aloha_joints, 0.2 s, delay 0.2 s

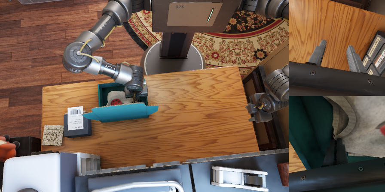R joints 103 35 -121 125 -65 -8 -11, 447 -251 21, 6 -2 -100, 13 -99 2, 2. L joints 125 29 -126 101 -67 25 76, 555 261 183, 1 0 -100, 99 13 1, 46. Torso joints 632. Base. Camera 777 -174 1160, -29 -3 -96, -2 100 -3
[2.177, 0.506, -2.195, 1.769, -1.164, 0.434, 1.322, 0.42, 1.802, 0.609, -2.114, 2.190, -1.139, -0.145, -0.188, 0.02, 0.632, 0.000, 0.000, 0.000]

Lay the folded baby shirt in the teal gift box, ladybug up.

[2.178, 0.506, -2.195, 1.769, -1.164, 0.434, 1.323, 0.42, 1.813, 0.626, -2.107, 2.203, -1.138, -0.134, -0.191, 0.04, 0.632, 0.000, 0.000, 0.000]
